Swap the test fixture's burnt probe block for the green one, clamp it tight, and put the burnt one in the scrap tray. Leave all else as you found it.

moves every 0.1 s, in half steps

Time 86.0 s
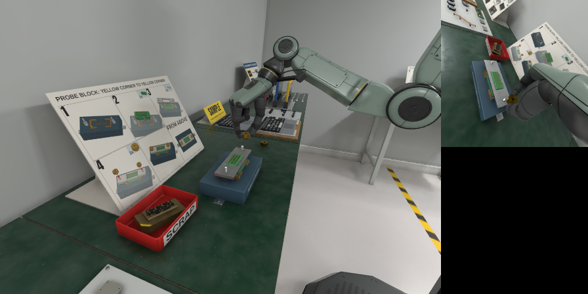C524 R519561409500600500407500462011t520535648i521576650m508554576r487552567e614530380

R483514480498478499500
R493524489498484499500
R499518498499492502500
R500508500
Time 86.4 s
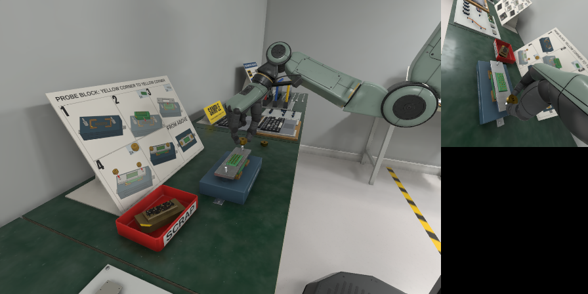C524 R517564408500600500412500453011t520535648i521576650m508554576r487552567e612529382

R500502500500500500500
hold
hold
R502500501499500502500
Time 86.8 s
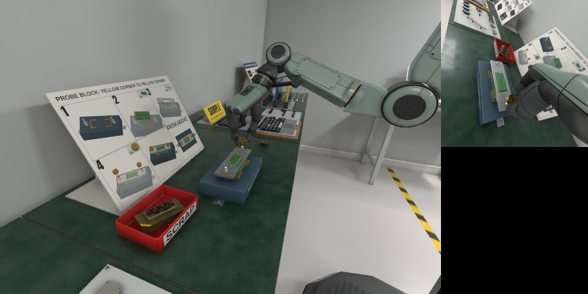C524 R517565408500600500412500453011t520535648i521576650m508554576r487552567e611529382

R502502501499500504500
R501506502499500504500
R499508502
R500510500
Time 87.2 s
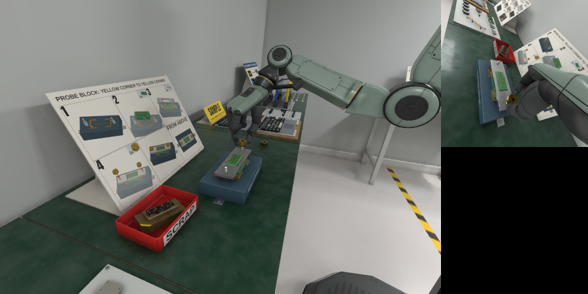C524 R517566408498600499412498453011t520535648i521576650m508554576r487552567e613530381

R501510498
R501512498
R500510500500502500500
R500506500500526500500
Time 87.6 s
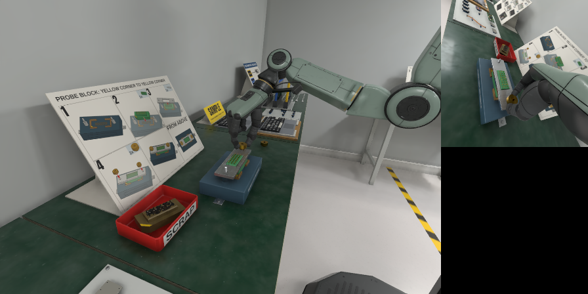C524 R517568408498600499410498456011t520535648i521576650m508554576r487552567e613530381

R500502500498554499500
R500500500498564499500
R500500500499544502500
hold
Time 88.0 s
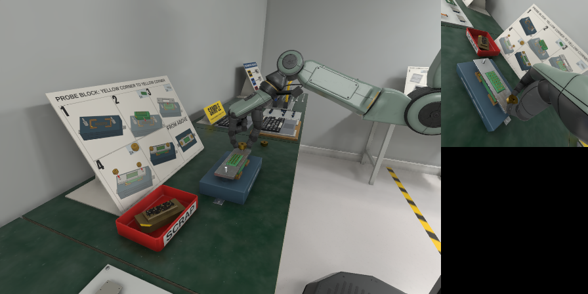C524 R517568408497600499400497491011t519535648i521576650m508554576r487552567e621532375

hold
R506504502501500496500t502510498i502490497
R510506501502500494500t500504499i500496499
R518506501t500499500i500499500
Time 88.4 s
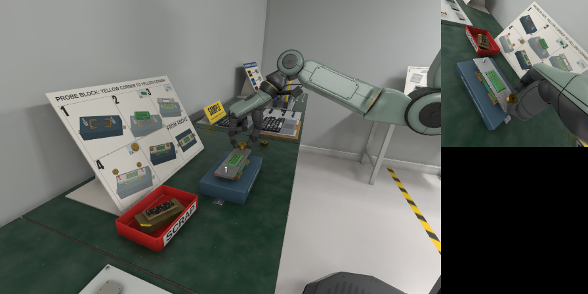C524 R518569408499600500400499491011t519536648i520579650m508554576r487552567e621532375

R525506505t500498500i500499500
R528506519t500496500
R528506531i501493498
R533508531t500496500i501490498
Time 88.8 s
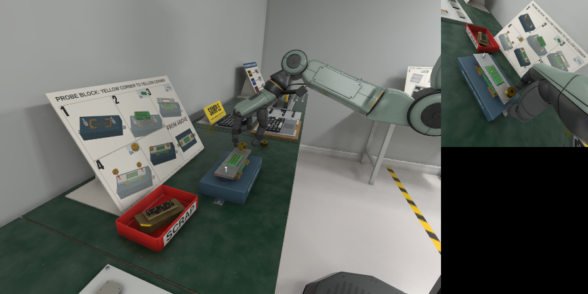C524 R522569412499600500400499491020t519533648i519590651m508554576r487552567e623532374

R536506519t500494501i501492498m500499503r500499503
R535502502t500490501i501498498m500499507r500498507
R533500489t500491501i500504499r500497508
R524500476t501494500i500506499m500500507r500498508
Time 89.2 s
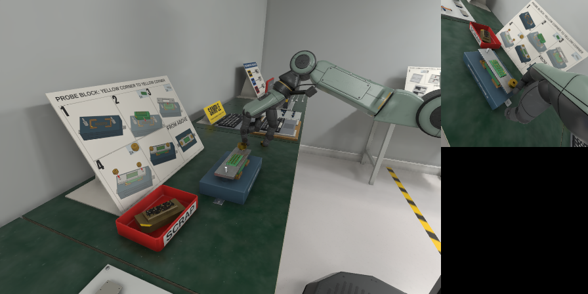C524 R530569413499600500400499492027t519523649i520586649m508553582r487549575e627532372

R515502469i500506500m499500507r500499505
R504502464i500507501m499499506r500500503
R495502461i500508501m500500503r500500502
R482504468i500509501m500500502
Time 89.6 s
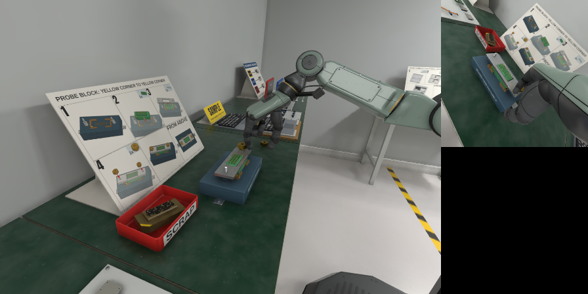C524 R530569405499600500400499491029t520522648i520588649m508552588r487548579e631532369

R475504480i500509501
R472502496i499508501
R474500511
R479498523
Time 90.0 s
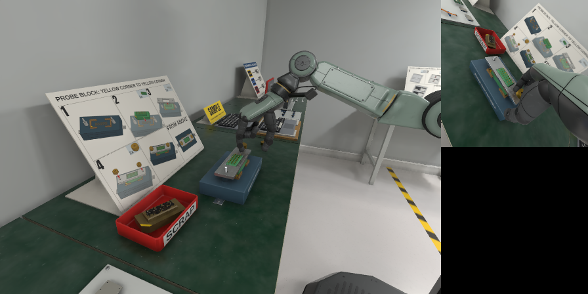C524 R525570404500600499400500490033t520522648i521595650m508552590r487548580e628532371

R483498535
R494500542i497499500
R505500541i497493500
R516500530i499490500
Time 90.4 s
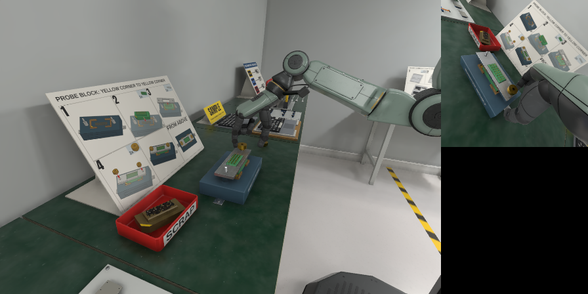C524 R524569412500600499400500491035t520522648i518599650m508552590r487548580e624532374

R523500519i500489500
R526500504i501490499
R526500491i501492499
R521500477i501492499
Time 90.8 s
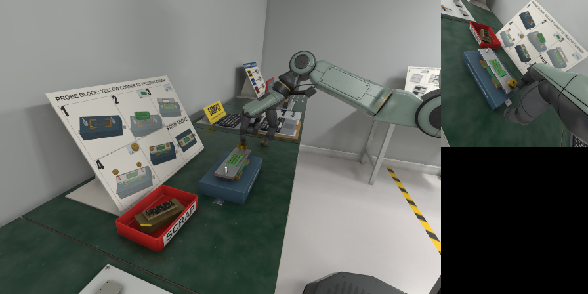C524 R529569413500600500400500492030t520522649i519589650m508552589r487548580e627532372

R516500467
R506502460
R494502463i500502501
R484502470i500504501
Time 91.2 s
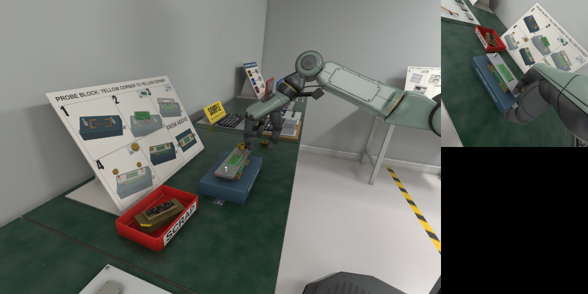C524 R530569405500600500400500491028t520522649i520586650m508552589r487548580e631532369

R478500483i500505501
R476500497
R476500510i499505500
R479498523i499505500
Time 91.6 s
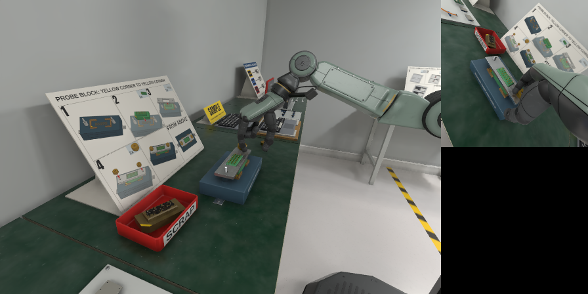C524 R525570404500600499400500490028t520522649i522585650m508552589r487548580e628532371

R482498534i498507500
R489498545i496510500
R496498555i496513501
R505498560i493513500
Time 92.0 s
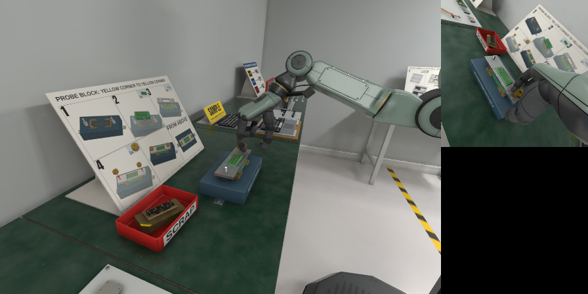C524 R526570406501600498401500486030t520522649i528589650m508552590r487548580e625532373

R510498559i491512500
R514500552506512502500i487507499
R513500541i485503499
R510500524i483499499
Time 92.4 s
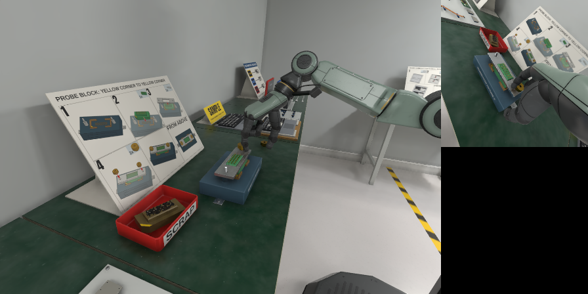C524 R530570408500600498401500485036t520522648i531601651m508552590r487548580e627532372

R506498508i481495498
R499498496i481491498
R491498489i484490498
R481500486i491499498
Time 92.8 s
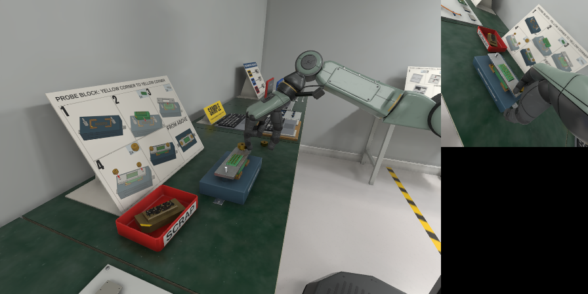C524 R530569406500600500401500489029t520521648i519587650m508552589r487548580e631532369

R474502484i490501498
R471502491500502500500i490504498
R471500506i490507499
R476500524i490506499
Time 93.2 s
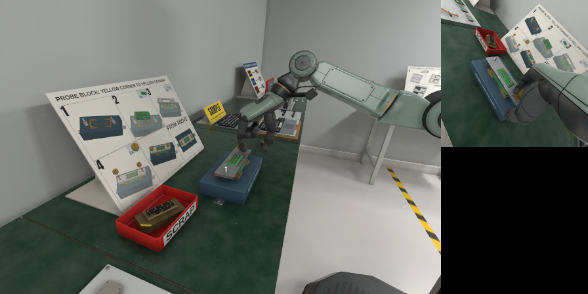C524 R525569403500600499401500490028t520522649i519586649m508552589r487548580e628532371

R483500537i489507499
R492498550502504501500i489508499
R501498561i489507499
R516502551
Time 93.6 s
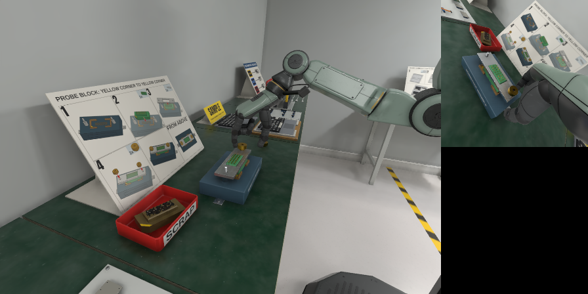C524 R524569412500600499401500490035t520522649i517600650m508552590r487548580e624532374

R526502526i492491499
R527498500i498493499
R523498486i501494499
R519500478i501495499
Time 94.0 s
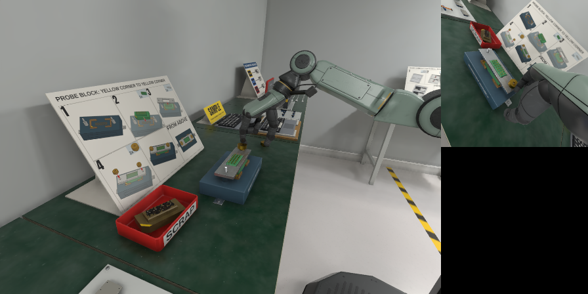C524 R529569413500600500400500492032t520521648i519593650m508552589r487548580e627532372

R513502470i501496500
R506502460
R496500457
R485502466i500504501
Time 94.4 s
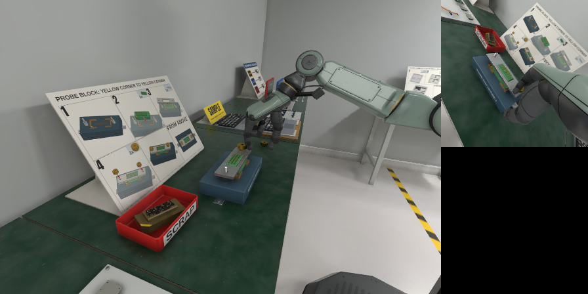C524 R530569405500600500400500491029t520522649i520588650m508552589r487548580e631532369

R476502482i500505501
R473500498
R476500512
R479500523
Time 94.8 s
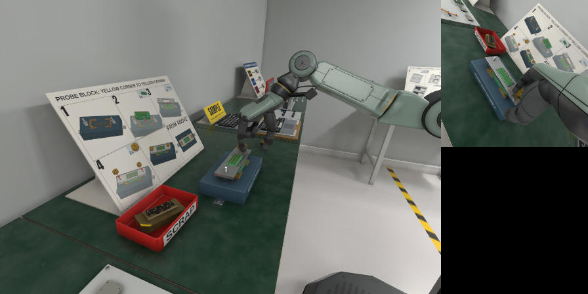C524 R525569404500600499400500490029t520522649i522588650m508552590r487548580e628532371

R483500530i498504499
R489500530
R494500527i495503499
hold
